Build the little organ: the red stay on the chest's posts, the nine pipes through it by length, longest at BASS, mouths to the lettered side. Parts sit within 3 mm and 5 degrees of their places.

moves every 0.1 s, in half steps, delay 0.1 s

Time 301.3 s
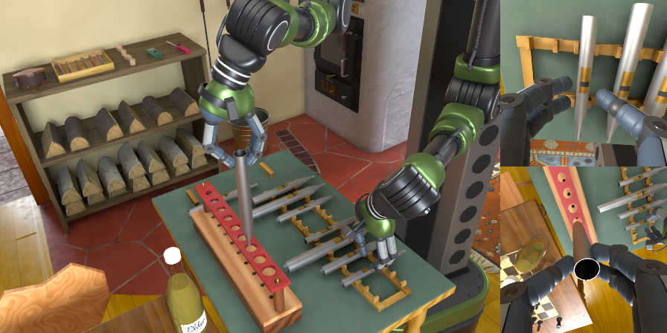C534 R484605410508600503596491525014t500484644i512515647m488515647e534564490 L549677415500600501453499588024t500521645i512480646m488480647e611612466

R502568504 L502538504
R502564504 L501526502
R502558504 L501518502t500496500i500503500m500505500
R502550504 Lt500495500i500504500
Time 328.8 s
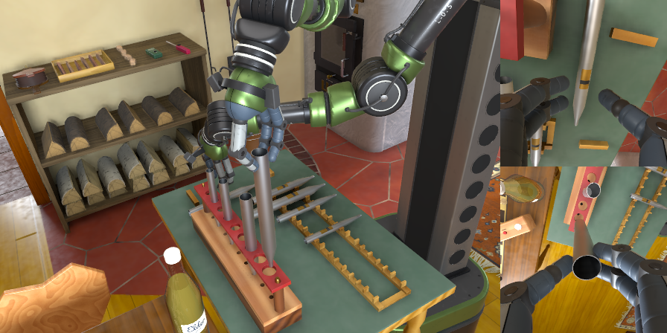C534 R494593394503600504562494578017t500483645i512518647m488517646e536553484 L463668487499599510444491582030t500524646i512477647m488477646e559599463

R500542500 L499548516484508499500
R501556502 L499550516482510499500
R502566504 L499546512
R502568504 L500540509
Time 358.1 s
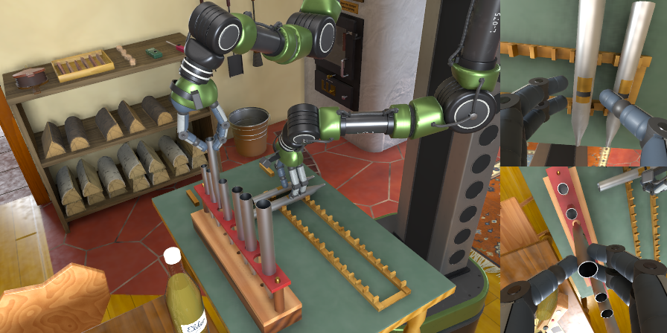C534 R467615443511599501596489526008t500487644i512512646m488511646e528584511 L510677481500600500453500588032t500525645i512476647m488476647e605612461

R501568502 L503538501
R501564502 L503528501
R503558503 L503518501t500496500i500504500m500504500
R503550503498500501500 Li500505500m500505500
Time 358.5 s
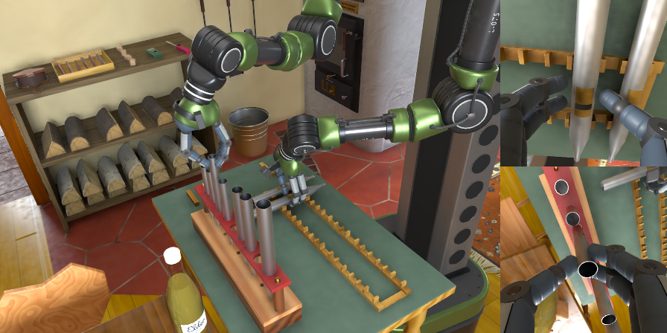C534 R467625443512599501596489526008t500487644i512512646m488511646e529586513 L510683481501600500453500588032t500525645i512476647m488476647e604612461

R503544503 L501504502t500496500i500505500m500505500
R501534502t500513494 Lt500496500i500505500m500505500
R501528502 Lt500496500i500505500m500505500
R501524502 Lt500498499i500502499m500502499
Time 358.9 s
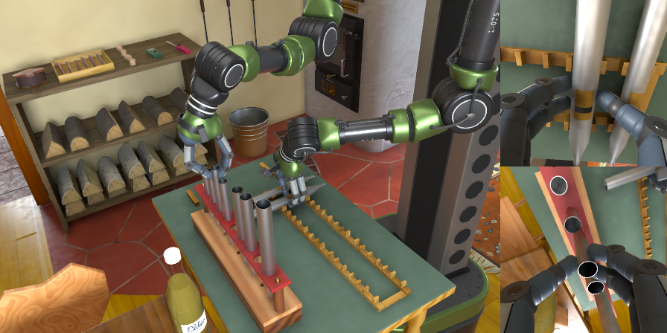C534 R467632443511599501596489526008t500487644i512512646m488511646e531588515 L510684481501600500453500588023t500521645i512480647m488480647e603612461

R501522502 L501498502t500492497i500507497m500507497
R501520502 L501488502t500486494i500512495m500512495
R501518502 L503476501t500484493i500513495m500513495
L503462501500502504500t500485494
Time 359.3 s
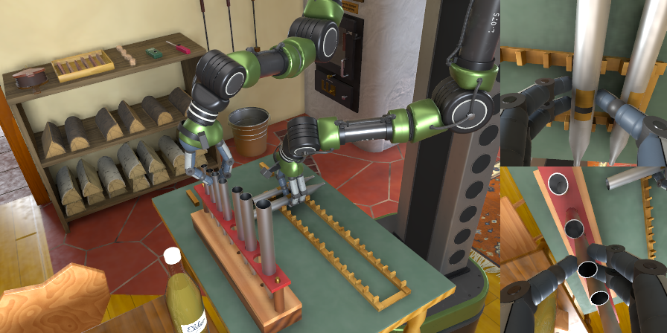C534 R467637443511599500596489526008t500487644i512512646m488511646e531588515 L510683481501600500453500588020t500519644i512482646m488482646e603612461

Rt500510496i500491496m500491496 L502454499502506508500
Rt500503499i500497499m500497499 L501448493504514514500i500513496
Rt500499500i500501500m500501500 L500442485507520521500
Rt500498500i500502500m500502500 L499436470508526532500
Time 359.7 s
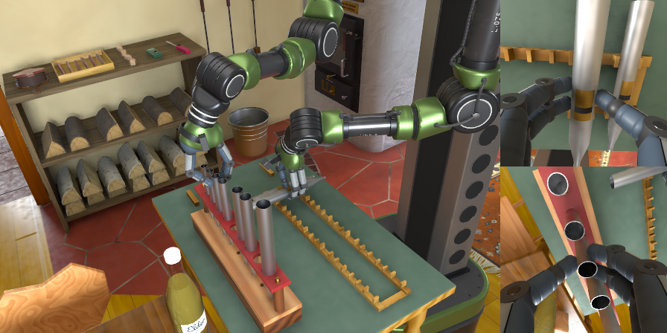C534 R467638443511599500596489526009t500486644i512512646m488512646e531588515 L510676481496600502456497590020t500519644i512482646m488482646e606612461

Rt500497500i500503500m500503500 L499430454510528542500
Rt500496500i500504500m500504500 L498428437509528549500
Rt500494500i500507500m500508500 L497432427508526551500
R503486501 L496438418505522555500
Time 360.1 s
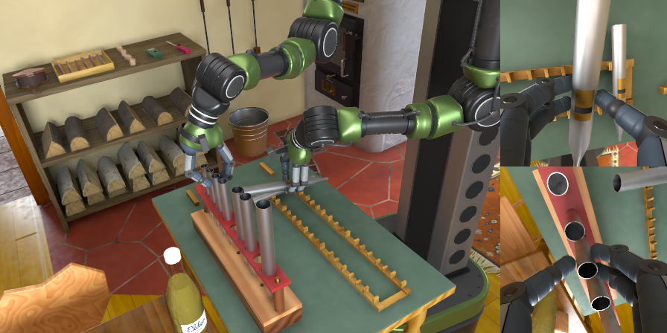C534 R467638443511599500596489526015t500483644i512515646m488515646e531588515 L510667475479597508470486594020t500519644i512482646m488482646e613612461

R503472501t500497501m500504500 L494442415503520556500
R503450501i500501501 L492446411502516558500
R506430499t500496501i500504501m500504500 L493450408499514560500
R518412492501504502500t500496500 L493452407497510561500
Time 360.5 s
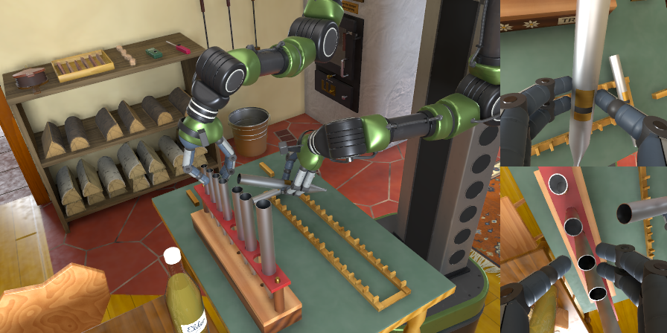C534 R467634443511599500596489526026t500478645i512521646m488521646e531588515 L508657460450585516488475596020t500519644i512482646m488482646e619611464

R535402480501506502500 L493454407494506564500
R558400463502508504500 L493456407492504565500
R575404448502508504500 L493456408489500567500
R589412440502506504500 L493456408484498567500
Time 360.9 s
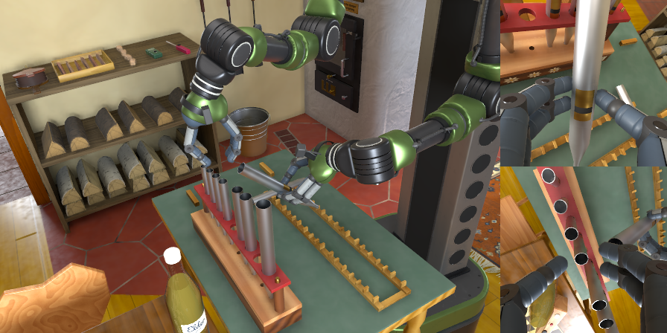C534 R471621440510599500597490524032t500475645i512524647m488524646e531586512 L506651447428567517499475597020t500519644i512482646m488482646e619611468

R596422436502506504500 L492458411482494567500
R597426434502506504500 L492458416480492566500
R594432437502506504500 L492458420479488565500
R584436444501506502500 L492460429479488560500
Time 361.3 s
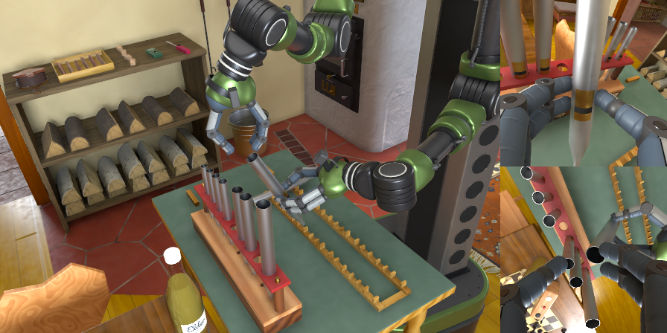C534 R485608430508600501598492520033t500474645i512524647m488524646e536582504 L504644433408538511505484599020t500519644i512482646m488482646e616611469

R573446453501506502500 L494466439480488553500
R559454464 L494470454482488543500
R543464474501504502500 L497476464485488535500
R526474486 L497484479488492523500
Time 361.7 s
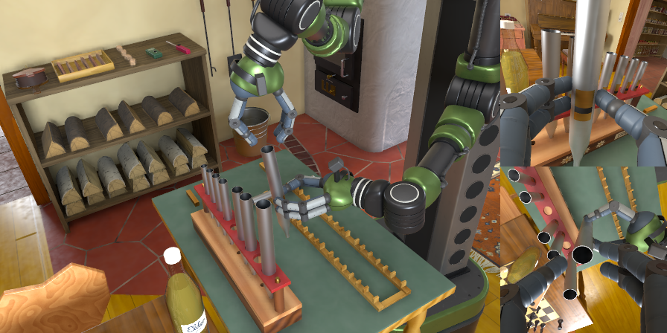C534 R498599421506600501598494517033t500474645i512524647m488524646e541578497 L503637422400508502501496600020t500519644i512482646m488482646e613612467

R515486493
hold
hold
hold
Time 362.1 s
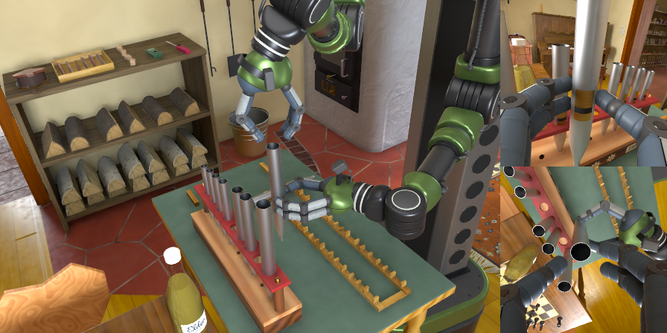C534 R500597419506600502598494516033t500474645i512524647m488524646e543576495 L502636419400500499499500600020t500519644i512482646m488482646e612612466

R499512503 L499498503500500504500
R496526502 L496498502501500506500
R495538502
R496540502 Lt500486495i500514495
R499536503 L499498503
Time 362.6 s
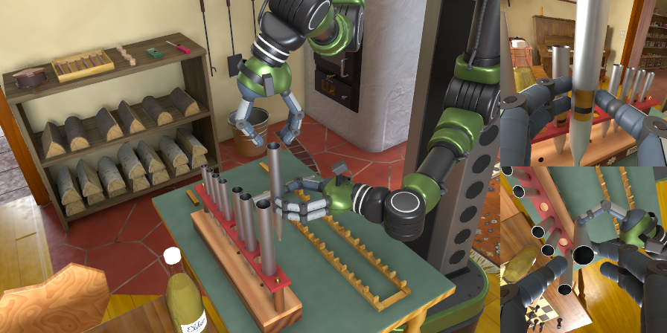C534 R499600419506600502598494516033t500474645i512524647m488524646e543576495 L502636419400498499499500600020t500519644i512482646m488482646e611612466

R502530504
R502522504
R502514504498500501500t500504500i500495499m500496500
R499506503i500494499m500495500 L499496503
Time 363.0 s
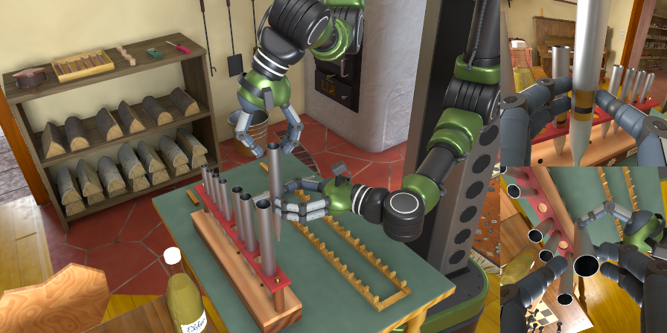C534 R499605419506600502598494516033t500474645i512524647m488524646e543578497 L502636419400498499499500600020t500519644i512482646m488482646e611612465

R497500503t500504500i500494500 L497496503
R496496502t500504500i500496500m500495500 L495496502
R495496502t500504500i500496500m500495500 L495496502
R495494502t500504500i500495500m500495500 L495494502
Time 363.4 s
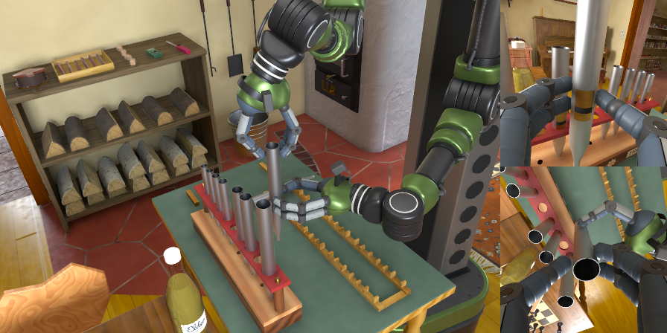C534 R499606419506600501599494516023t500479645i512518647m488519646e543579497 L501635419400498499499500600020t500519644i512482646m488482646e611612465

Rt500499500i500500501m500495500 Lt500489496i500510496m500509497
R496494502t500503499i500498499m500498499 L496494502t500496499i500504499m500503499
R497496503t500510496i500493497m500494497 L496494502t500501500i500499500m500499500
R495496502t500513495i500491496m500493497 L495494502t500502500i500498500m500498500
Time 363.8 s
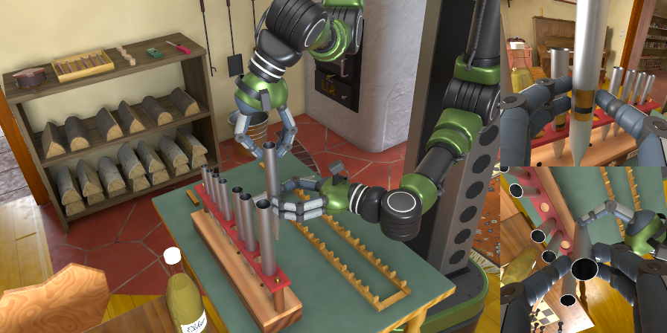C534 R498606419506600501599494516020t500480646i512517647m488516647e542578497 L500635419400498499499500600021t500520644i512482646m488482646e611612465

R495494502i500492497m500492497 L495496502t500503500i500497500m500497500
R495494502i500492497 L495496502i500497500m500497500
R495494502t500511496i500491497m500491497 Lt500502500
R491492504 L510496502i500497500m500498500
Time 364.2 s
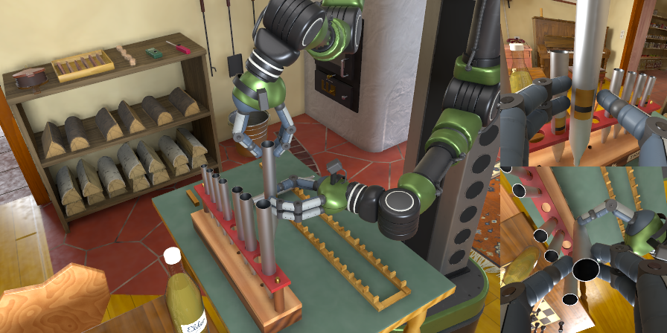C534 R497605419506600501599494516017t500482644i512516646m488516646e542578497 L499634419400498499499500600027t500523645i512479647m488479646e611612464

R486490502t500512496 L523498503t500502500m500498500
R483488501500494500500 L535498504504502494500t500502501
R486486498500488500500i500490497m500490497 L537498505507506486500
R491482489500480500500t500514495i500489496m500489496 L535498510512510473500
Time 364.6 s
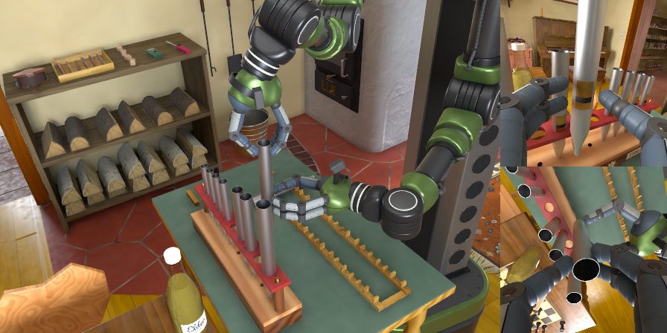C534 R495604419506600501598494517017t500482644i512516646m488516646e541577496 L501634419400498499499499600031t500525645i512476647m488476646e611612466

R495476476500472500500t500515494i500487495m500488495 L536500517516512462500
R506472460500464500500 L536504532519514450500t500495499i500504499m500503500
R515470447498458501500 L534508546522516442500t500498500i500502500m500502500
R515472442498458501500 L530514566521514435500t500494498i500505499m500504499
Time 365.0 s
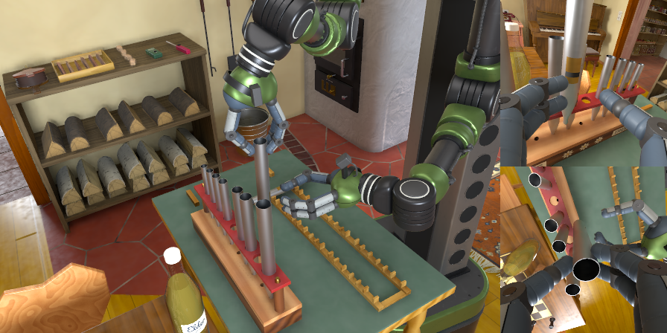C534 R493602417506600502596494527016t500483644i512516646m488516646e539574495 L506635421401512504503493600032t500525646i512476647m488476646e613611468

R512476449498460501500 L525518583521512431500t500501500i500500501m500500501
R501482460497468499500 L515524601518508428500i500499500
R494490472497474499500 L508530615515506427500m500499501
R482494480 L500536625511502429500i500499500
